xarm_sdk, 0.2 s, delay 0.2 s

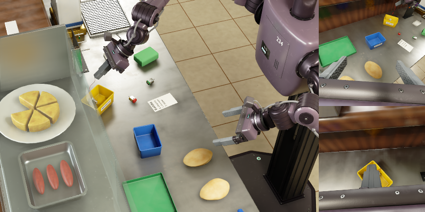R 698 -210 160, 73 1 -68, 2 -100 0, 0. L 414 215 233, 61 -52 -60, -62 -78 4, 110. Camera 993 1144 1483, -25 -63 -73, -94 34 2
right.set_servo_cartesian([698.2, -209.7, 160.1, 179.7, -46.8, 1.6])
right.set_gripper_position(0)
left.set_servo_cartesian([414.4, 215.5, 233.1, 176.0, -53.1, -35.2])
left.set_gripper_position(850)

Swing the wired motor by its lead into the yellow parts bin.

right.set_servo_cartesian([699.3, -211.3, 105.5, 179.8, -46.6, 1.5])
right.set_gripper_position(1)
left.set_servo_cartesian([414.6, 215.2, 233.2, 176.1, -53.1, -35.3])
